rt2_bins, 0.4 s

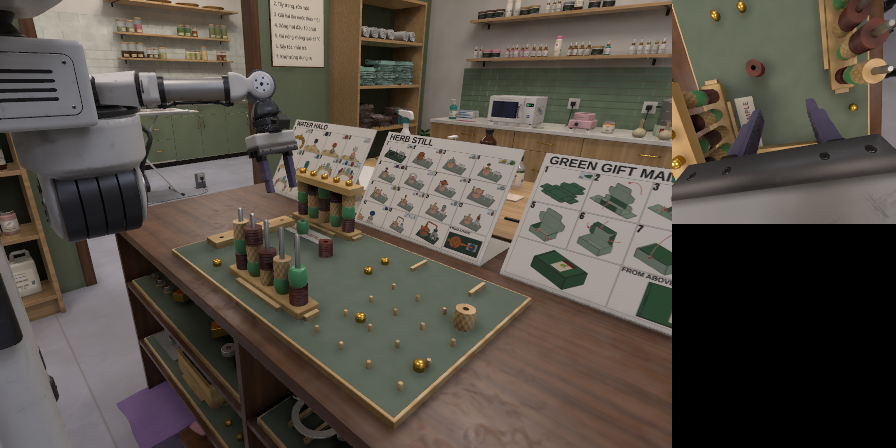R 649 169 188, 2 -29 -96, -100 -6 0, 56. Base. Camera 137 -560 431, 64 68 -36, 73 -69 1

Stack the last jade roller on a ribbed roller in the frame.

0 164 150 103 108 126 182 125 128 128 128
